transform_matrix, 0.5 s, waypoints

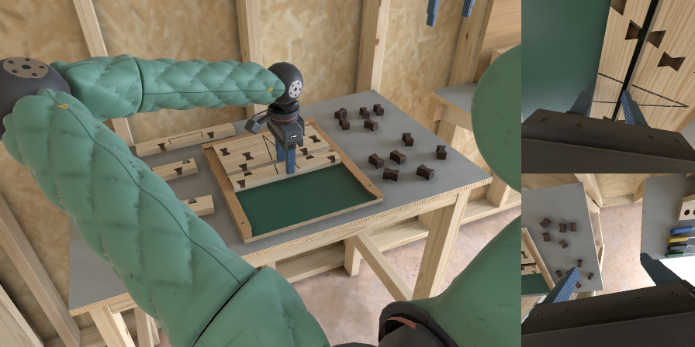R 744 -543 278, 0 0 -100, 0 -100 0, 110. L 688 -24 43, 0 0 -100, 99 -11 0, 49. Camera -42 360 641, 73 -32 -61, -44 -90 -6
right matrix: 1.000 0.000 -0.002 0.744 0.000 -1.000 0.001 -0.543 -0.002 -0.001 -1.000 0.278; gripper: 0.110
left matrix: 0.112 0.994 0.001 0.688 0.994 -0.112 -0.004 -0.024 -0.004 0.001 -1.000 0.043; gripper: 0.049

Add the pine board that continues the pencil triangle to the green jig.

right matrix: 1.000 0.001 -0.002 0.744 0.001 -1.000 0.001 -0.542 -0.002 -0.001 -1.000 0.279
left matrix: 0.695 0.719 -0.002 0.723 0.719 -0.695 -0.004 0.045 -0.004 0.002 -1.000 0.060; gripper: 0.052
